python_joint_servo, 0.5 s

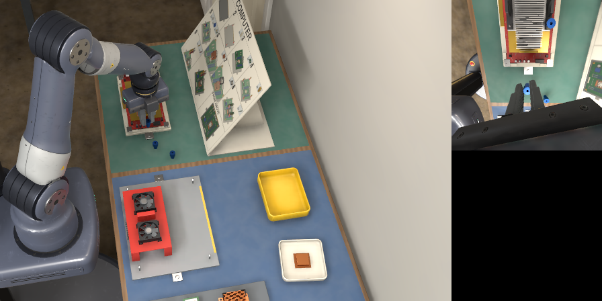R joints -43 29 102 0 49 -64, 339 266 908, 0 0 -100, 96 30 0, 14. Torso joints 484. Base. Camera 236 -845 2269, 17 57 -80, 98 -21 6
arm.servo_j([-0.758, 0.501, 1.778, 0.005, 0.861, -1.115])
arm.gripper.move(0.014)
torso.move(0.484)
base.move(0.000, 0.000, 0.000)

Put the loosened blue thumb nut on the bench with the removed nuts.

arm.servo_j([-0.588, 0.533, 1.899, 0.000, 0.714, -0.986])
arm.gripper.move(0.010)
